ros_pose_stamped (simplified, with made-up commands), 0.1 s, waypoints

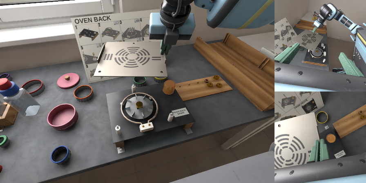R 558 -206 1044, 33 -11 -94, -29 -96 1, 3. L 499 209 1219, 0 -95 -32, -100 0 0, 110. Base. Head -14 49. Camera 199 -19 1284, 64 -16 -75, -25 -97 0
right_pose: {position: {x: 0.5581, y: -0.2060, z: 1.0440}, orientation: {x: 0.974, y: -0.145, z: 0.172, w: 0.030}}
right_gripper: {position: 0.0025}
left_pose: {position: {x: 0.4991, y: 0.2089, z: 1.2193}, orientation: {x: 0.575, y: -0.576, z: 0.411, w: 0.410}}
left_gripper: {position: 0.1100}
base: {forward: 0.0000, left: 0.0000, turn_left: 0.000}
head: {pan: -0.251, tilt: 0.850}

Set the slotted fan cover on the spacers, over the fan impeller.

right_pose: {position: {x: 0.5320, y: -0.2076, z: 1.0092}, orientation: {x: 0.982, y: -0.070, z: 0.175, w: 0.012}}
right_gripper: {position: 0.0000}
left_pose: {position: {x: 0.4982, y: 0.2077, z: 1.2193}, orientation: {x: 0.572, y: -0.579, z: 0.409, w: 0.412}}
base: {forward: -0.0001, left: -0.0004, turn_left: 0.000}
head: {pan: -0.256, tilt: 0.847}
